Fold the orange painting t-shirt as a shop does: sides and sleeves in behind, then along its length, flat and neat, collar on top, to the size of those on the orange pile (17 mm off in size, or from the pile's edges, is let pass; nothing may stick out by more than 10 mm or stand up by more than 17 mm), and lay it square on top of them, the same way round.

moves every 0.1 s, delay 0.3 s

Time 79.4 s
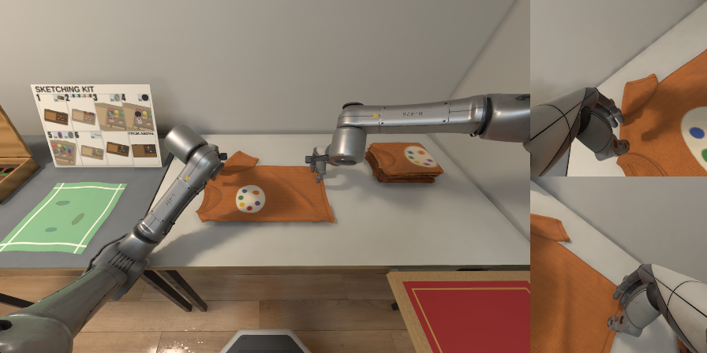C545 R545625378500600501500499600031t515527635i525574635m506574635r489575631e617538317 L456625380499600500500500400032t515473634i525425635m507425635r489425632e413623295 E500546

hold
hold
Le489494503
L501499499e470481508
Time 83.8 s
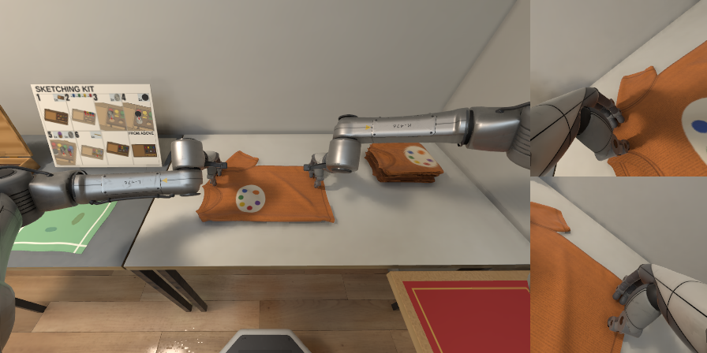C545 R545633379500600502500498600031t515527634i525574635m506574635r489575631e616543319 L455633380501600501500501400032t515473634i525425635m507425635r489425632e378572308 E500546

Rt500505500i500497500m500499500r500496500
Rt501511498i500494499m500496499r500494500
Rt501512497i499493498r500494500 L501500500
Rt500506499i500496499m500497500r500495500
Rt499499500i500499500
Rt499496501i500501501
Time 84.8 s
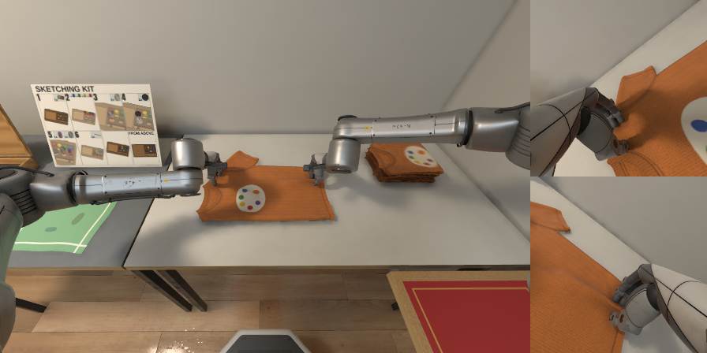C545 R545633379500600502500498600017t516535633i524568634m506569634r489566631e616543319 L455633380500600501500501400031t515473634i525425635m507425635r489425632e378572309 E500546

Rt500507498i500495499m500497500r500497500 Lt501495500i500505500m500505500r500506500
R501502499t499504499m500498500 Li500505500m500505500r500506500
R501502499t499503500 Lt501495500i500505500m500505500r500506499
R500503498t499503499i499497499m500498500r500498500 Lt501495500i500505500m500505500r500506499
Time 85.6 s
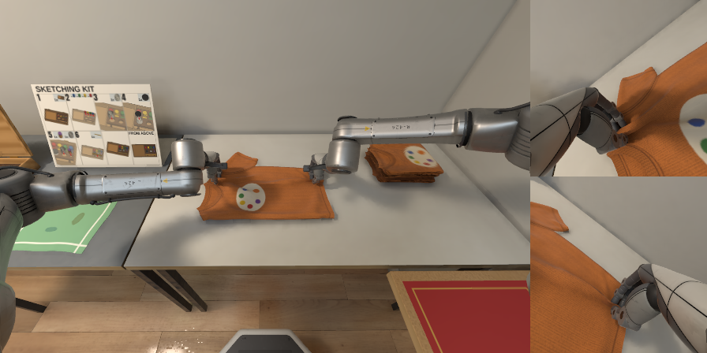C545 R545634379500600502500498600001t518545631i524561633m506562633r489561631e616543319 L455633380501600501500501400007t516462635i525438636m507438635r489442631e378573309 E500546

Rt499504499i500497500 Lt501494500i500507499m500506500
Rt499504499 Lt501493499i500506498m500506499
R501504498t499504499i500496499m500499500r500499500 Lt501494499i499503499m500503499
R501504498t500505499m500498500 Lt502488497i498506498m499504498
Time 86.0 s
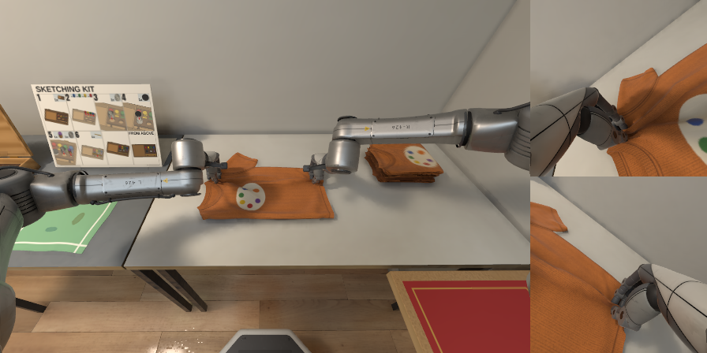C545 R545634380500600502500498600001t518545631i524561633m506562633r489560631e616543319 L455633380501600501500501400000t517459636i526444636m507443636r489448632e378573309 E500546

R501503498t500505498r500499500 Lt502483494i497509497m499506497
Rt500505498r500499500 Lt502480493i497511496m499507497
Rt500505498i499496499 Lt502480493i497511496
Rt500505499 Lt502480493
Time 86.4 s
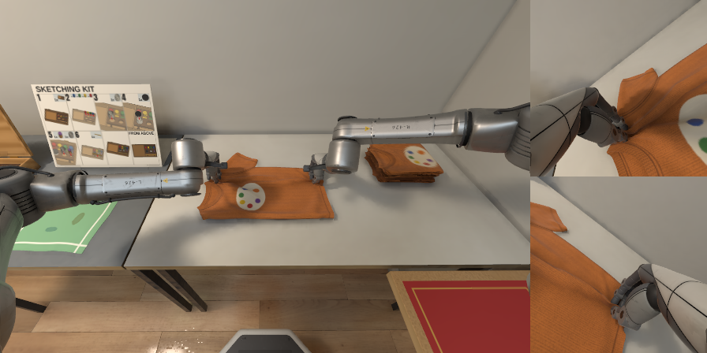C545 R545634380499600502500498600000t518545632i524561634m506561634r489559631e616543319 L455633381501600502500502400000t517458636i525445636m507443637r489449632e378573309 E500546

Rt500505499 Lt502480493
Rt500506498m500498500 Lt502480493
Rt500506498i500495499r500499500 Lt502480493
Rt500506498 Lt502480493
Rt500506498 Lt502480493
Rt500507498i499495498m500497499r500499500 L499503499t502480493
Rt500507498 L499502499t502480493
R500503498t500507497 Lt502480493
Rt500507497 Lt502480493
Rt500507497 Lt502480493
Rt500507498 Lt502480493
Rt500507498 Lt502480493
Rt500507498 L500503499t502480493
Rt500507498 Lt502480493
Rt500507497 Lt502480493m500506497
Rt500507497 Lt502480493
Rt500507497 Lt502480493
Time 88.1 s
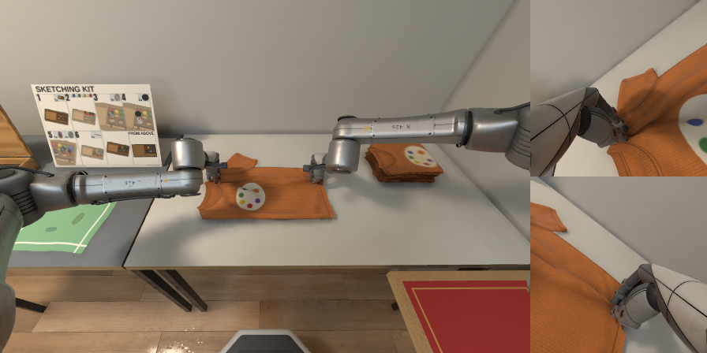C545 R545633380500600502500498600000t518545632i524560634m507560634r489557631e616543319 L455633381501600502500502400000t517459636i525445636m507444636r489449632e378573309 E500546

Rt500507498 Lt502480493
R501502498498500499500t500507498 L500502499500499501500t502480493
R501500498t500507498 L500501499499499501500t502480493
R500498498498500500500t500507497 L499499498t502480493
R500495497t500507497i499494498 L499495497499500500500t502480493
R500491496498500500500t500507497 L500491496498500500500t502480493
R500488495498500500500t500507497 L500488495498500500500t502480493
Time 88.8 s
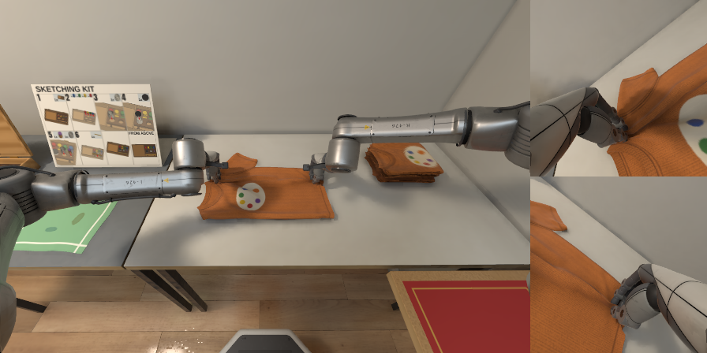C545 R545633379500600500500500600000t518545632i524561634m507561634r489557631e616543319 L455633380500600501501501400000t517459636i525445636m507444636r489449632e378572309 E500546

R500486495497500500500t500507497 L500486494498500500500t502480493
R500485494497500500500t500507497 L500485494497500500500t502480493
R500484492496500500500t500507498 L500484492496500501500t502480493
R500483489495500500500t500507498 L501483490495500500500t502480493
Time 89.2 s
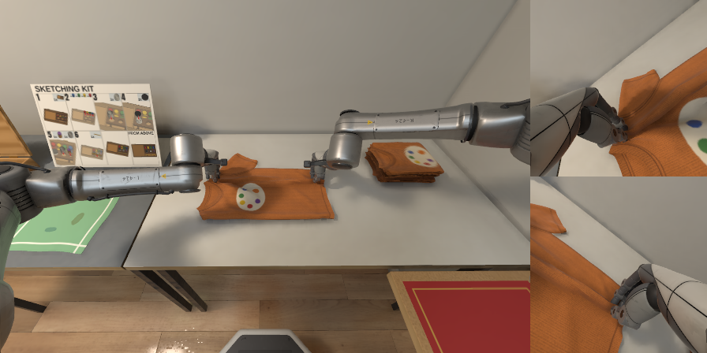C545 R545629377500600497500503600000t518545632i524560634m507560634r489557631e617539318 L455629378500600498501498400000t517459636i525445636m507444636r489449632e377569309 E500546

R500483488495500500500t500507498 L500483488495500500500t502480493
R500483487496500500500t500507497m500497499r500499500 L500483486495500500500t502480493
R501484486495500500500t500507497 L500484486495500500500t502480493
R500486485495500500500t500507497 L500485485496500500500t502480493e498484501
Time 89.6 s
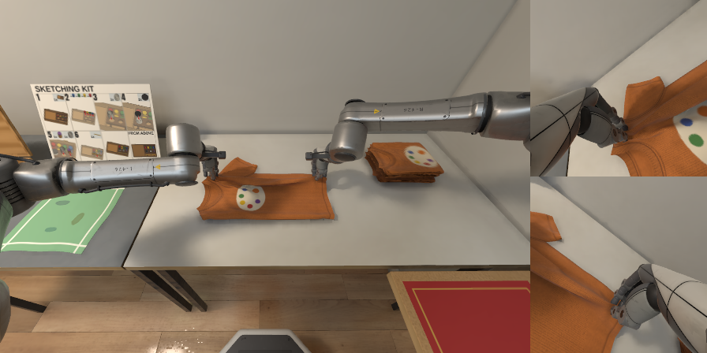C545 R545623373500600491500509600000t518545632i524560634m507560634r489557631e618535316 L455623375500600492501492400000t517459636i525445636m507444636r489449632e376564309 E500546

R500486485495500500500t500507497 L500485485496500500500t502480493e499486501
R500486484495500500500t500507497 L500486485495500500500t502480493
R500486485495500500500t500507497 L500486485495500500500t502480493
R500486485496500499500t500508498 L500486485495500501500t502480493
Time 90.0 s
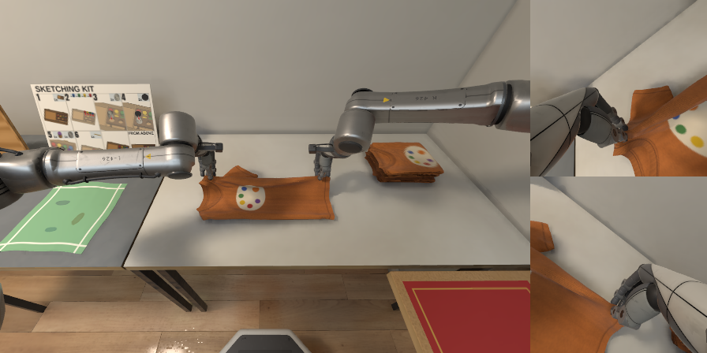C545 R545617368500599486500514599000t518545632i524560634m507560634r489556631e620532315 L455617369500599486501486401000t517459636i525445636m507444636r489449632e375559309 E500546

R500485485496500500500t500508498 L500486484495500501500t502480493
R500486485495500500500t500508497 L500485485495500500500t502480493
R500486485495500500500t500508497 L500485485495501500500t502480493
R500485485495500500500t500508497i500494498 L500486485495500500500t502480493
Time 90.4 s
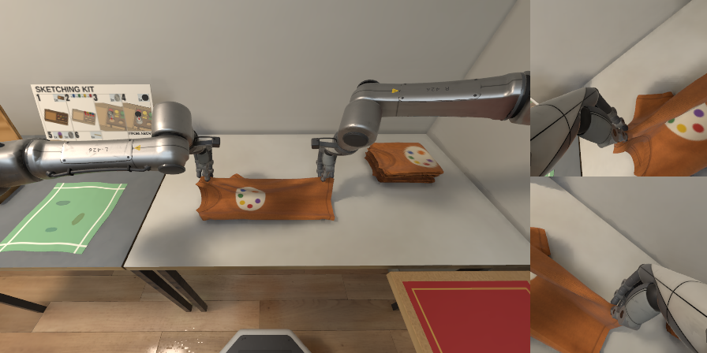C545 R545610361500598479500521598000t518545632i524560634m507560634r489556631e622527312 L455611362500598479501479402000t517459636i525445636m507444636r489449632e373554309 E500546

R500485485495500500500t500508497 L500485485496500500500t502480493
R500486485495500500500t500508497 L500485485496500500500t502480493
R500486485495500500500t500508497 L500486485495500500500t502480493
R500485485495500500500t500508497 L501485486495500500500t502480493
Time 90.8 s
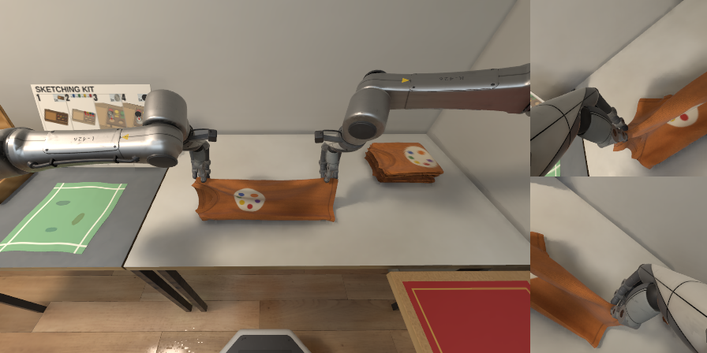C545 R545604354500596472500528596000t518545632i525560634m507560634r489556631e623524310 L455604355500596472501472404000t517459636i525445636m507444636r489449632e372549308 E500546

R500485485495500500500t500508497 L500485486495500500500t502480493
R500486485496500500500t500508497 L499486485495500500500t502480493
R500487486496500500500t500508497 L500487486496500500500t502480493
R500488488496500500500t500508497 L500488487496500500500t502480493
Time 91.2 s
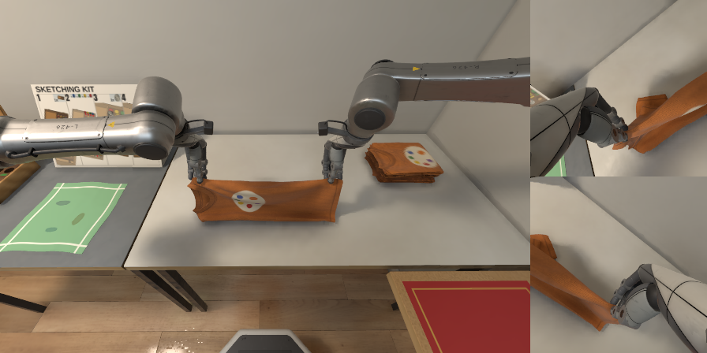C545 R545598348500594465500535594000t518545632i525560634m507560634r489556631e624521308 L455598349500594466501466406000t517459636i525445636m507444636r489449632e372544307 E500546

R500490490497500500500t500508497 L500490489496500500500t502480493
R500492491497500500500t500508497 L500491491t502480493
R500493493t500508497e498494499 L500493493498500501500t502480493
R500494494498499500500t500508497e497495500 L500495494t502480493
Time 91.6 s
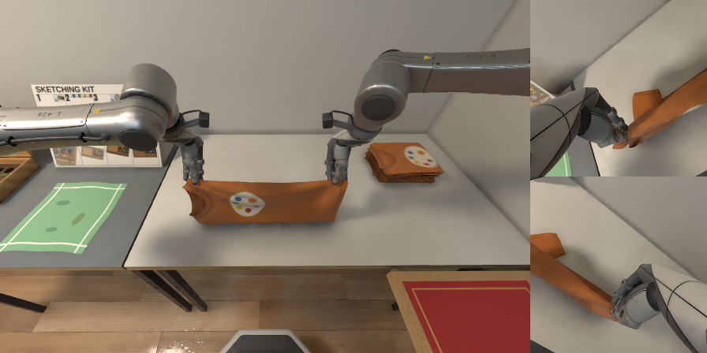C545 R545593342500592460500540592000t518545632i525560634m507560634r489556631e625519306 L455593343500592460501460408000t517459636i525445636m507444636r489449632e371540306 E500546

R500496495t500508497 L500496496499500500500t502480493
R500498497499500500500t500508497 L500497497t502480493
R500499498t500508497 L500498498499500500500t502480493
Rt500508497 Lt502480493
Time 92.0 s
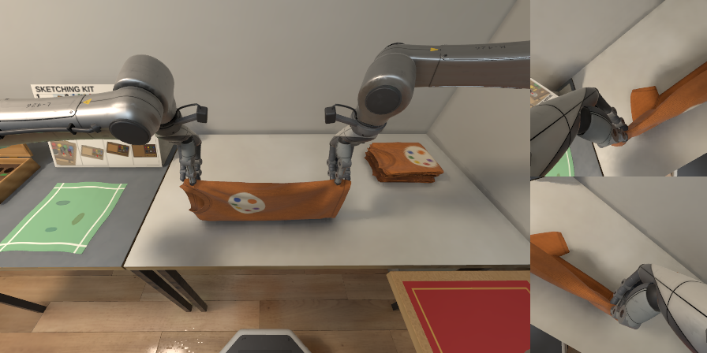C545 R545590340500591458500542591000t518545632i525560634m507560634r489556631e625517305 L455590340500591458501458409000t517459636i525445636m507444636r489449632e371539306 E500546

Rt500508497 Lt502480493
Rt500508497 Lt502480493
Rt500508497 Lt502480493
Rt500508497 Lt502480493
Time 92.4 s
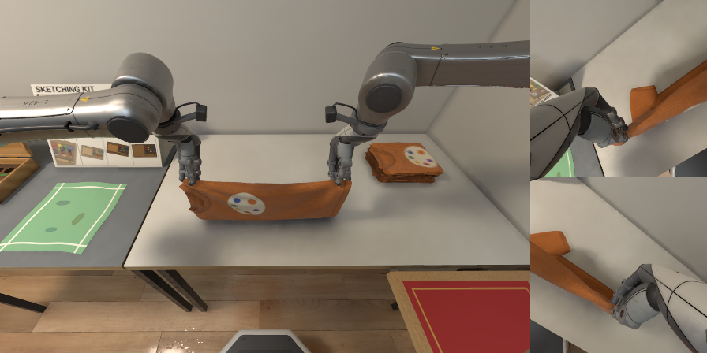C545 R545590339500590457500543590000t518545632i525560634m507560634r489556631e625517305 L455590340500590457501457410000t517459636i525445636m507444636r489449632e371538306 E500546

Rt500508497 Lt502480493
Rt500508497 Lt502480493
Rt500508497 Lt502480493
Rt500508497 L500500499500501500500t502480493
R500501500501501500500t500508497 L500500500501501499500t502480493
R500502501t500508497 L500502501t502480493
R500504501501500500500t500508497 L500504502t502480493
R500505502t500508497 L500506503t502480493
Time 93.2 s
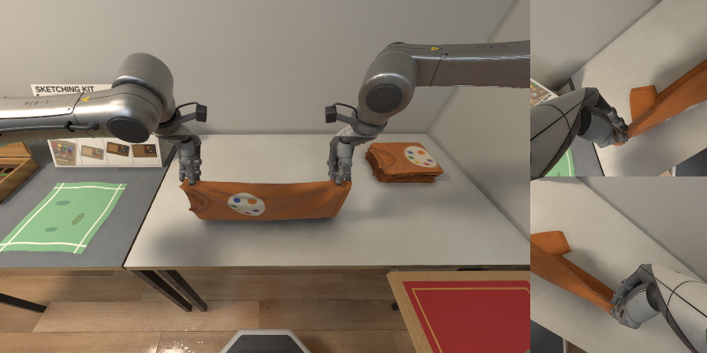C545 R545590339500590457500543590000t518545632i525560634m507560634r489556631e625517305 L455590340500591457500457409000t517459636i525445636m507444636r489449632e371539306 E500546

R500507503t500508497 L500507503t502480493
R500508505501500500500t500508497 L500508504501500500500t502480493e502502502
R500509506t500508497 L500509506t502480493e501504502
R500511507501500500500t500508497 L500510508501500500500t502480493
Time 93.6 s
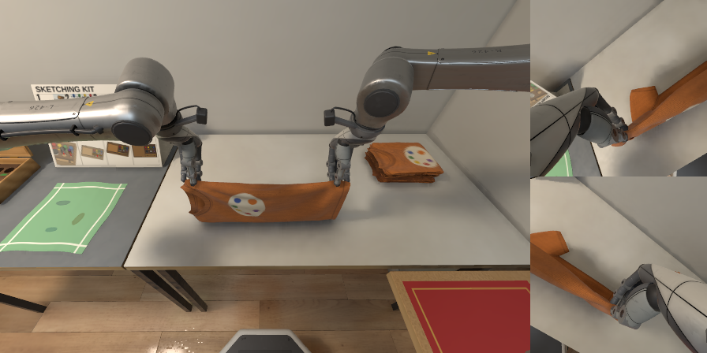C545 R545593341500591458500542591000t518545632i525560634m507560634r489556631e625518306 L455593341500591458500458409000t517459636i525445636m507444636r489449632e371541306 E500546

R501512509t500508497 L500512509501500500500t502480493
R501511510502500500500t500508497 L500512509t502480493
R500511509t500508497 L500511509502500500500t502480493
R500511509t500508497 L500511509t502480493
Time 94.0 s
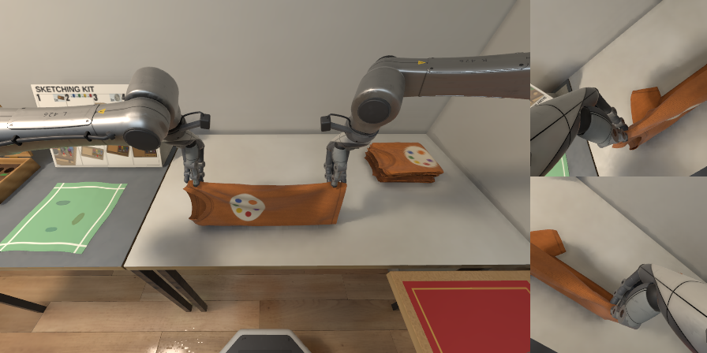C545 R545597344500591459500541591000t518545632i525560634m507560634r489556631e624520307 L455597345500591459500459409000t517459636i525445636m507444636r489449632e371542307 E500546

R500511509501500500500t500508497 L500511509t502480493
R500511510t500508497 L500511510501500500500t502480493
R500511510502500500500t500508497 L500511510502500500500t502480493
R501511510t500508497 L500511510t502480493
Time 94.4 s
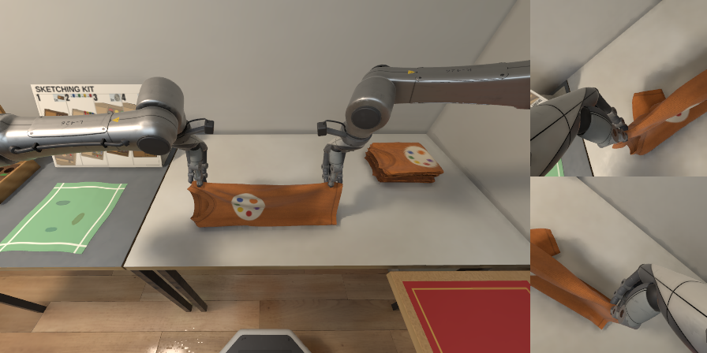C545 R546603349500592460500540592000t518545632i525560634m507560634r489556631e623524310 L455603350500592460500460408000t517459636i525445636m507444636r489449632e373547308 E500546

R501511510t500508497 L500511510t502480493
R500511511501500500500t500508497 L500511511501500500500t502480493
R500511511502500500500t500508497 L500511510502500500500t502480493
R500510510t500508497 L500510511t502480493
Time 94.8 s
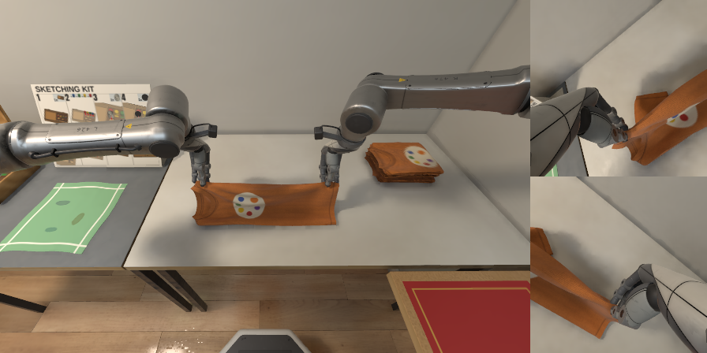C545 R546608354500592461500539592000t518545632i525560634m507560634r489556631e621527312 L455608355500592461500461408000t517459636i525445636m507444636r489449632e374550310 E500546

R500509510t500508497 L500510510t502480493
R500510511502500500500t500508497 L500510511502500500500t502480493
R500511511t500508497 L500510511t502480493
R501510511t500508497 L500510510t502480493
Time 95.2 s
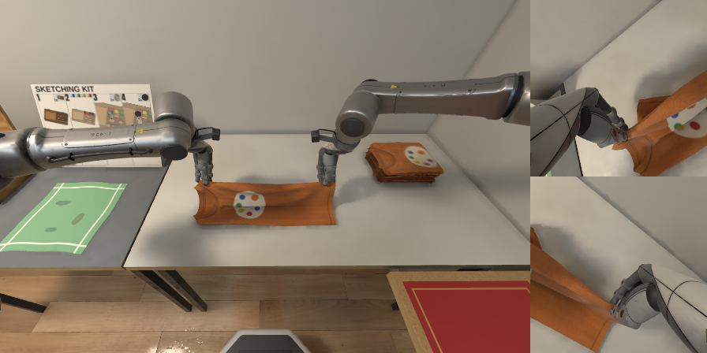C545 R546613359500593462500538593000t518545632i525560634m507560634r489556631e619531315 L455613360500593462500462407000t517459636i525445636m507444636r489449632e376554311 E500546

R500509510501500500500t500508497 L500510510501500500500t502480493
R500510511502500500500t500508497 L500510511t502480493
R500510511t500508497 L500510511502500500500t502480493
R500510511t500508497 L500509511t502480493
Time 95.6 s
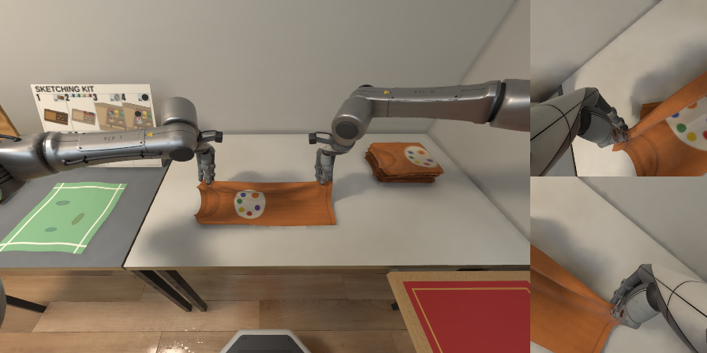C545 R546618364500593464500536593000t518545632i525560634m507560634r489556631e618534317 L455618365500593464500464407000t517459636i525445636m507444636r489449632e378557312 E500546

R500509511502500500500t500508497 L500509511t502480493
R500509511t500508497 L500509512502500500500t502480493
R500508512t500508497 L500509512t502480493
R500508512501500500500t500508497e492504506 L500508512t502480493
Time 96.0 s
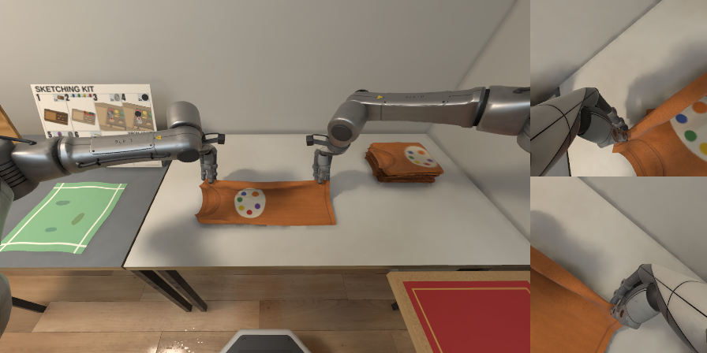C545 R546623370501594465500535594000t518545632i525560634m507560634r489556631e615537319 L455623371500594465500465406000t517459636i525445636m507444636r489449632e380560314 E500546

R500508513502500500500t500508497e492506506 L500508513501500500500t502480493
R501507513t500508497e492508506 L500507513502500500500t502480493
R501506513t500508497 L501506513t502480493e508504505
R500505512502500500500t500508497 L500505512t502480493e507500505
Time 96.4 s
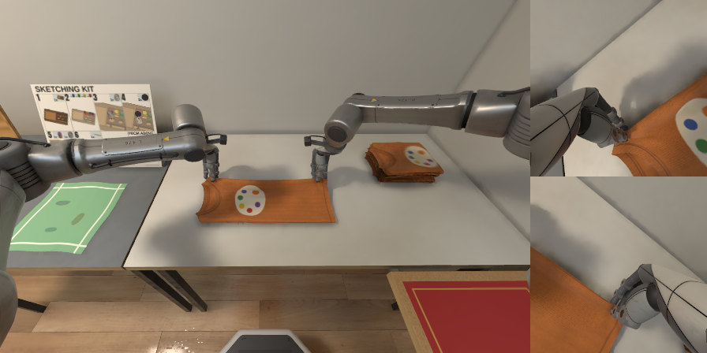C545 R546627376501594467500533594000t518545632i525560634m507560634r489556631e613539321 L455627377500594466500466406000t517459636i525445636m507444636r489449632e383563316 E500546

R500504511t500508497 L500504511502500500500t502480493e507501505
R500503509t500508497 L500503509t502480493e507505504
R500502508t500508497 L500502508t502480493
R500501506t500508497 L500502506t502480493
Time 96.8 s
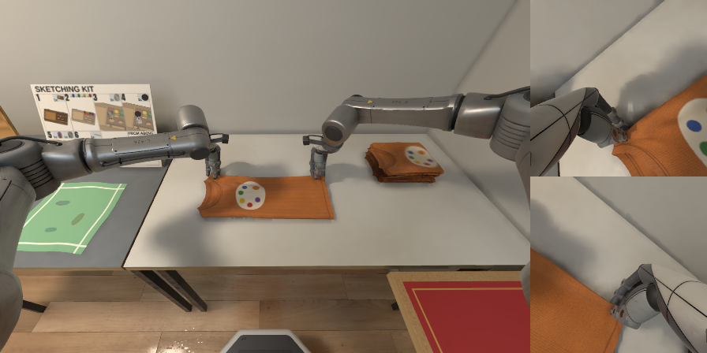C545 R546630382501595468500532595000t518545632i525560634m507560634r489556631e610542323 L455630383500595468499468405000t517459636i525445636m507444636r489449632e386563317 E500546

R500501505501500500500t500508497 L500501504t502480493
Rt500508497 L500500503t502480493
R500500501501500500500t500508497 L500499502501500500500t502480493
Rt500508497 L500499500t502480493
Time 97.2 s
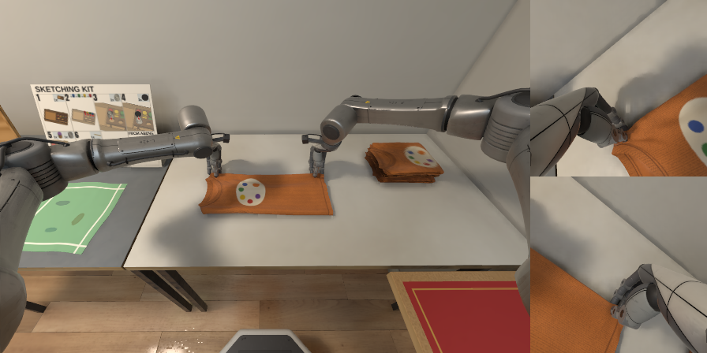C545 R546631385501595468500532595000t518545632i525560634m507560634r489556631e608543324 L455631386500595468499468405000t517459636i525445636m507444636r489449632e387564318 E500546

Rt500508497 Lt502480493
Rt500508497 Lt502480493
Rt500508497 Lt502480493
Rt500507497 Lt502480493i498510496r500499500
R500498500t499500499i499500499m500502500r500506501 L500498500t501489496i499503499m500499499r500493501
